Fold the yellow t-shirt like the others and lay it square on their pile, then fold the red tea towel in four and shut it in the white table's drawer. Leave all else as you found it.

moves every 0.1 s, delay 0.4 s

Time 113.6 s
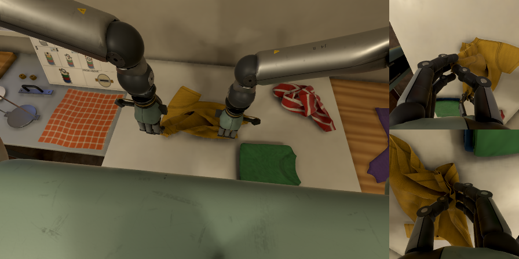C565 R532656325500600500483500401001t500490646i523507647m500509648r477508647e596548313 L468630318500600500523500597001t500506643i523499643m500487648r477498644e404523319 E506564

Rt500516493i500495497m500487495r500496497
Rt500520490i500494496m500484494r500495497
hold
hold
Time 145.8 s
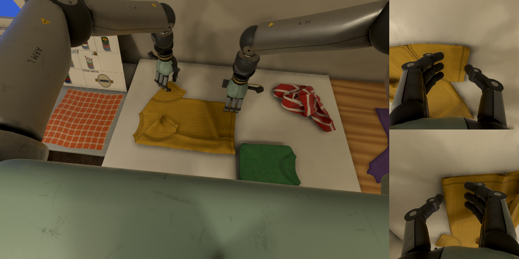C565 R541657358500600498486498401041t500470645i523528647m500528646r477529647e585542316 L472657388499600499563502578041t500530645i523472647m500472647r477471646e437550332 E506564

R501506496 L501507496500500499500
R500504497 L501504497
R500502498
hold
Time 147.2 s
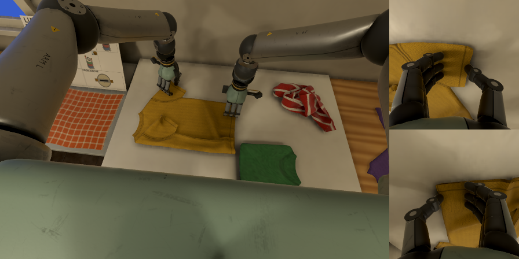C565 R542663357500600498486498401041t500470645i523528647m500528646r477529647e587547316 L473663387500600499563501578040t500529645i523472647m500472647r477471646e439554332 E506564

R500503499
L499503498t500502501
R500502499m500501500 Lr500500501
hold
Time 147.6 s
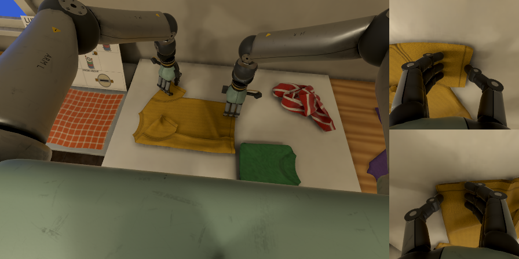C565 R542664357500600498486498401040t500470645i523528646m500528646r477529647e586548317 L473663388499600500563501578040t500529645i523472647m500472647r477471646e439554332 E506564

Ri500501501
L499502498
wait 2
R500502498t500503500i500497500m500497500r500496500 L499503498t500497500i500504500m500504500r500504500
R500502497499500501500t500507500i500493500m500493500r500493500 L498503497t500493500i500507500m500507500r500508500
R500502496t500510500i500490500m500490500r500490500 L497503496t500490500i500510500m500510500r500511500
R499502496t500512500i500489500m500489500r500489500 L497503495t500488500i500511500m500511500r500506500
R499503495t500503499i500499500m500499500r500498499 L497503495t500495500i500505500m500505500r500506500
R500502495t500508497i500497499m500497499r500496498 L498502496t500495500i500504500m500505500r500505500
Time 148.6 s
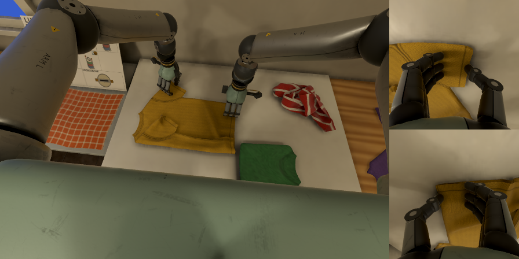C565 R542664357500600498486498401040t500470645i523528646m500528646r477528647e586548316 L473663387499600500563501578039t500529645i523472647m500472647r477472647e439554332 E506564

R500502495t500513496i500495499m500494498r500493498 L498502496t500497499i500502499m500502499r500503499
R500502495i500495499 L498503495t500492498i500504499m500505499r500504499
R500502495 L497503495t500488496i500507498m500507498r500506498
R499501496t500505498i500497500m500496499r500496499 L497502495t500489496
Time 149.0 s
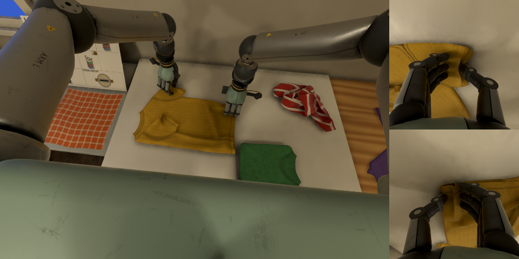C565 R541664356500600497486497401021t500479645i523518646m500518646r477518647e587548316 L472663386499600500563501578019t500519645i523483647m500483647r477482647e437553332 E506564

R500501497t500504499i500497501m500497500 Li500504499r500504499
R500502498m500497500r500497500 Lt500498500
L500502498t500501501i500500501m500501501r500500501
Rt500502500m500498500 Lt500502501i500499501r500499501
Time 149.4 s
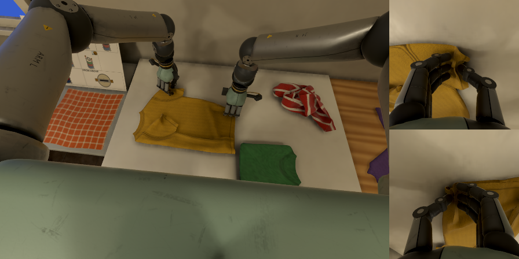C565 R541664354499600497486497401005t500490641i523513644m500513645r477512645e587548316 L471663385499600500563501578008t500513643i523488645m500488646r477487645e435553332 E506564

R500503499t500500501i500501501m500499501r500500501 L500503498t500502501i500498501m500500501r500498501
Rt500498502i500502502m500500501r500501501 Lt500502502
Rt500497502 Lt500502502i500498501m500499501r500498501
Rr500501501 Lt500502501
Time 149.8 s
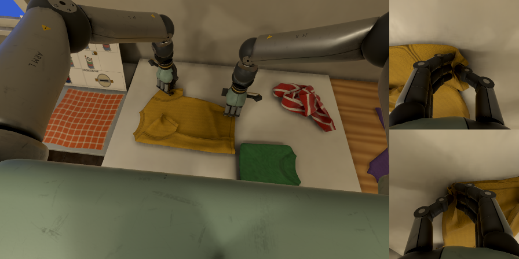C565 R541664354499600497486497401002t500491641i523509644m500511645r477509645e588548316 L471663385499600500563501578003t500510642i523491645m500490645r477490645e435553332 E506564

hold
Rt500497501i500503502m500501501r500501501
hold
Lt500501501
hold
Rt500500501i500502501m500500501 Lt500499500i500500501m500500501r500499501
Rt500504499i500499501m500498500r500498500 Lt500495498i500502500m500502500r500501500
Rt500508497i500497500m500495499r500496499 Lt500491496i500504499m500505499r500504499
Rt500509496i500496499m500495498r500495498 Lt500490496i500504499r500504499
Rm500495498 Lm500505498r500504499
Rt500508497r500497499 Li500503499
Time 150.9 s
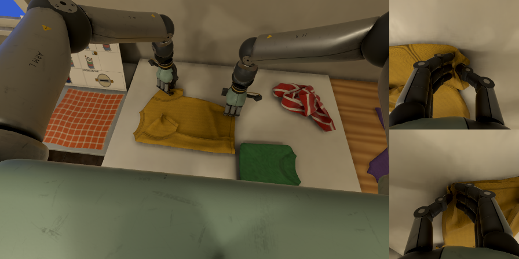C565 R541664354499600497486497401004t500489643i523509645m500511646r477509646e587548316 L471663385499600500563501578005t500512644i523491646m500490646r477490645e435553332 E506564

L500502499t500492496
R500502499m500494499 Lm500506499
hold
hold
Ri500498500r500498499 Lt500492497
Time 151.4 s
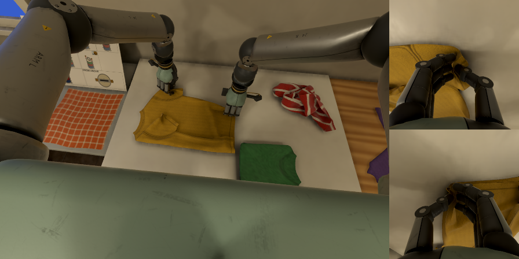C565 R541664354499600497486497401001t500491643i523506644m500510645r477506645e587548316 L471663385499600499563501578001t500509643i523495644m500490645r477494644e435553332 E506564

hold
Rt500508496
Lr500502500
Lm500507498
L500502498t500492496i500501500
R500501498 L500500498
R500500498502500500500 L500498497502500499500
R500497498504500499500 L499494495503499499500t500491496
R500495497505501499500 L499490494504497499500m500508498
R500493497506501499500m500493498 L499487493505497499500i500501500
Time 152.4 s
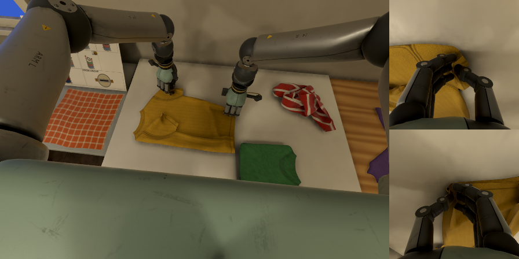C565 R541664354499600497486497401001t500492643i523505644m500511646r477505644e588548316 L471663385499600499563501578001t500509643i523496644m500490646r477495645e435553332 E506564

R501493496506500499500t500507497 L499486491505497499500r500501500
R500493496506500499500 L499486491505496498500
R500493496506500500500m500492497r500498500 L499487490505494498500i500501500m500510497r500502500
R500493496506500500500i500499500 L499486488506493498500
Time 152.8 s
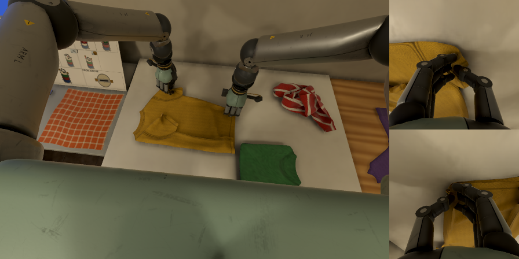C565 R541663353500600503486503401001t500493642i523505644m500511646r477504644e590547315 L471660383500600504561497579001t500507643i523497644m500489647r477496645e430551331 E506564

R500494494506500499500 L499486486506493498500t500492497
R499494493507500499500m500491497 L499486485506493498500r500501499
R499494493506500499500t500507497i500499500 L499487484505493499500i500501499
R500495493505500500500 L499487484505494499500t500492496m500511496
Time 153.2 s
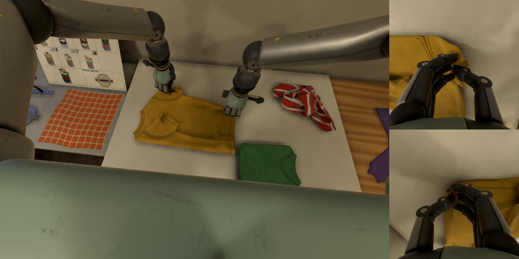C565 R541660352501599512486512402000t500494642i523505644m500512647r477504644e593544313 L471655379502599512554489583000t500507643i523497644m500489647r477497645e420546329 E506564

R500496494505500500500 L499489486504495498500
R500497495 L499492490503496499500i500501500
R500498497502500500500i500499500r500499500 L499495494502498500500
L500498497
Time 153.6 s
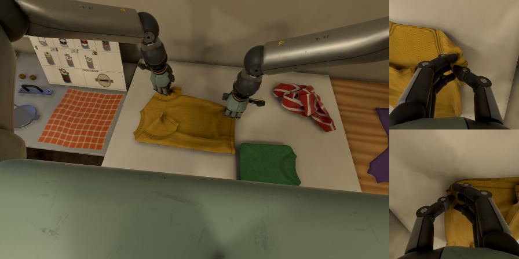C565 R541657350502598521487521403000t500494642i523504644m500512647r477503644e595543312 L470649373502598521545480587000t500506643i523498644m500488648r477498644e412543326 E506564

hold
Ri500499499
Rr500499499
hold
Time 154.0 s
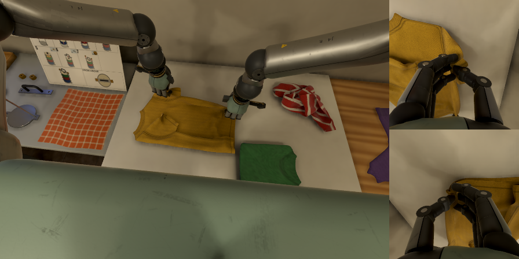C565 R541656349502597525487525404000t500494643i523504645m500512647r477503645e597542312 L470646370503597526541476588000t500506643i523499644m500488648r477498644e408542325 E506564

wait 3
R500499498501501499500 L500498497501498499500
R500498497 L500497494502497499500
R499497496503500500500 L499495490503496498500
R499496496504500500500 L498493487504494498500
R500497494505500499500 L499493483505492497500
R500497494507500499500e498498501 L499493481506490496500
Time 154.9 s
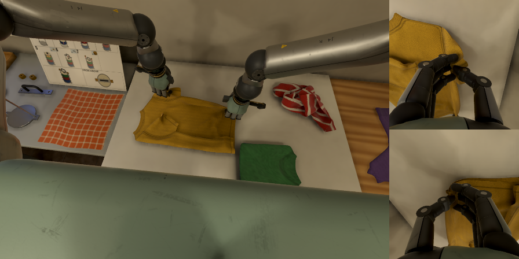C565 R541657348503597526486526404000t500494643i523503644m500512647r477502644e596542312 L470646370503597526540475588000t500506643i523499644m500488648r477498644e407542324 E506564

R499497493508500499500 L498494480506489495500
R499497492508500499500 L498495480507489495500
R500499492507501499500t500507497 L498497479507489495500
R499499492507501499500 L498499479507489495500e497503499
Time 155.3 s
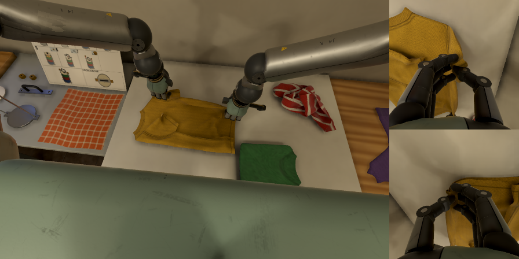C565 R541655347503595531486531406000t500494643i523503644m500512647r477502644e597542312 L469644365504595532531469590000t500506643i523499644m500488648r477498644e403542323 E506564

R499500492508500499500m500490497 L498502480507490494500
R500501492508500499500e500513501 L498504482507491494500
R500501492508501499500e500516501 L497507482507491495500
R500501492508501499500r500499500e498516501 L498508482508491495500
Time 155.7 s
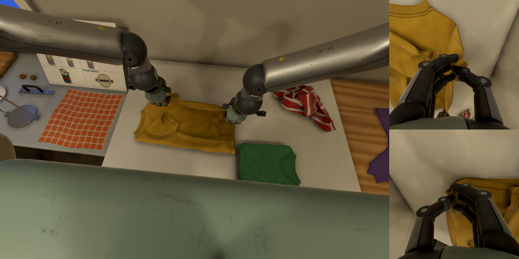C565 R541655345505591542487542410000t500494643i523503644m500512647r477502644e596542312 L468642357505591542513458590000t500506643i523499644m500488648r477498644e399543320 E506564

R500502493508500499500 L499509482508491494500
R500503492508500499500i500499500 L499509484507492494500
R499503492508500499500t500508496 L498509484507493494500
R499503493507500499500 L498510485507494494500
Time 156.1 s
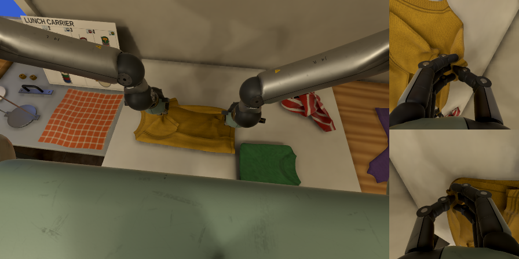C565 R540655342506585552487552416000t500494643i523503644m500511647r477502644e595547313 L467644349506585552496448585000t500506643i523499644m500488648r477498644e397546320 E506564

R500504493506501499500 L499511486506494494500
R500503494506501499500 L499510488505494495500e502512501
R500503495505500499500 L500509489504495496500e507504505
R501503496504500499500 L501507492504497497500e509496506
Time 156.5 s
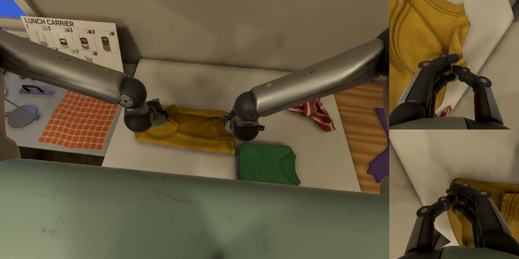C565 R540656340506578562488562422000t500494643i523503644m500511647r477502644e592552314 L466648343506578562480440578000t500506643i523499644m500488648r477498644e398554320 E506564

R500502496503500500500 L501505494503498497500e510492505
R499501497502500500500 L500502496502498498500e509494506
Le506497504
hold
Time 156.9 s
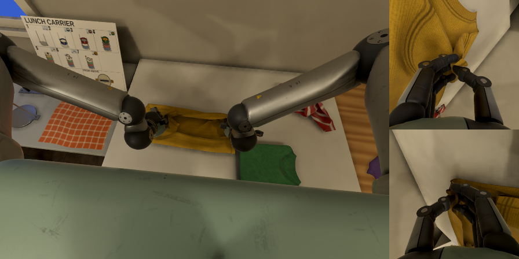C565 R539658338507573568488568428000t500494643i523503644m500511647r477502644e588558315 L466653338506573568469437571000t500506643i523499644m500488648r477498644e399560320 E506564

hold
L501499499
hold
R500499498 L500499498
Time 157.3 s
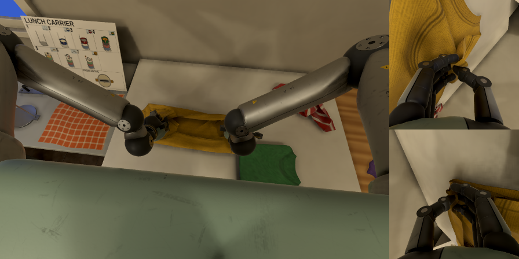C565 R539658337507571570489570430000t500494643i523503644m500512647r477502644e587561315 L465655337507570571465435568000t500506643i523499644m500488648r477498644e401558321 E506564

R500499497501500500500 L500499496
R500499495 L500499494
R500499494501500500500 L500500492500500499500
R500499494 L500500491500499499500
R500499494501500500500e493506500 L500499492
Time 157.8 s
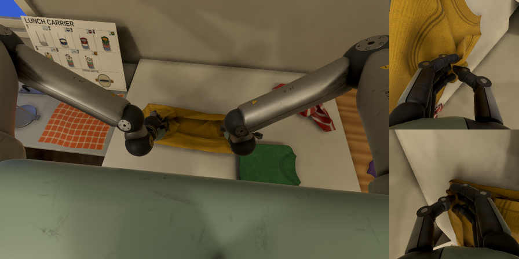C565 R539658337507571570489570430000t500494643i523503644m500512647r477502644e587561315 L465655336507571571465435568000t500506643i523499644m500488648r477498644e401558321 E506564

R498500493e478496506 L498500491
R498500493501500499500e463486512 L500500491500500499500
R500500495502501499500e458482513 L500500492
R501500495e461483509 L500500493500499499500e498503498
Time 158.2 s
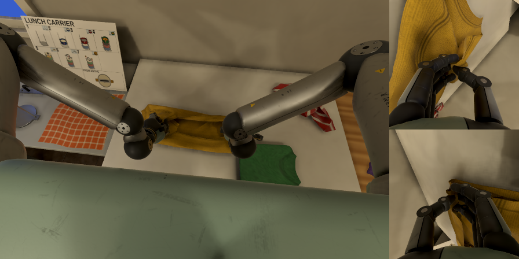C565 R539658335507570571489571431000t500494643i523503644m500512647r477502644e586564315 L465655334507570571465436568000t500506643i523499644m500488648r477498644e401560321 E506564

R501499496e471487505 L500500494e492508494
R501499496e483492503 L499500495e495505497
Re493496501 Le502498501
hold
